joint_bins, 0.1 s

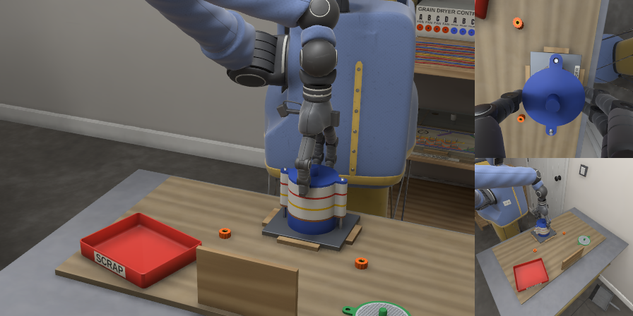R joints 132 25 -106 125 -70 31 24, 560 -20 146, 1 0 -100, -97 24 -1, 101, tips 0 -65 177, 15 59 178, -15 59 178. Torso joints 449. Base. Camera 2094 103 874, -90 -17 -41, -18 98 -1

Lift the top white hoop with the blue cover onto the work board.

129 128 129 127 127 130 127 145 128 128 128 128 128 128 128 128 128 128 128 128 128
